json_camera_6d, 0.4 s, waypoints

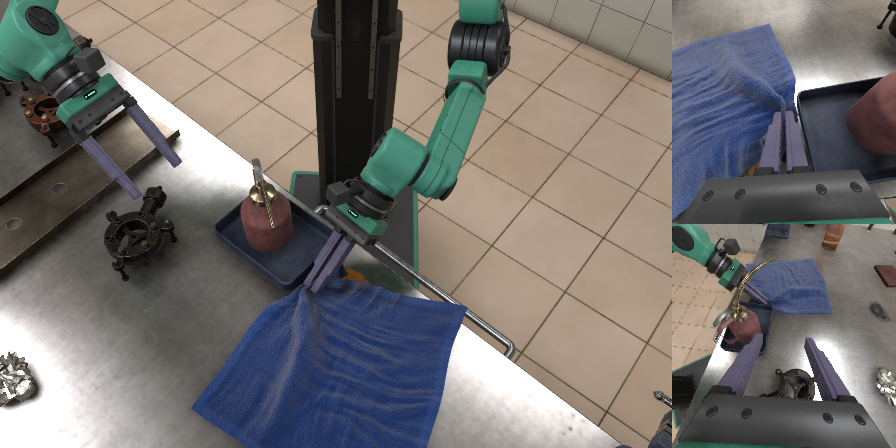R -252 -69 814, 59 76 27, -61 65 -46, 62. L -31 89 904, -52 81 27, -70 -58 42, 4. Camera 1665, -1 -58 -81
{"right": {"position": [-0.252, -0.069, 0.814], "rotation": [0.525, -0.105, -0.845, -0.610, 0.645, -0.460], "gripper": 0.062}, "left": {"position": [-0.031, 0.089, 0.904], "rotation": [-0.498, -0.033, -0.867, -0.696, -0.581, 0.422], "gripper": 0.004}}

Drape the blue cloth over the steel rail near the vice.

{"right": {"position": [-0.252, -0.068, 0.814], "rotation": [0.525, -0.104, -0.845, -0.611, 0.645, -0.459], "gripper": 0.062}, "left": {"position": [-0.003, 0.066, 0.926], "rotation": [-0.505, -0.023, -0.863, -0.693, -0.585, 0.422], "gripper": 0.002}}
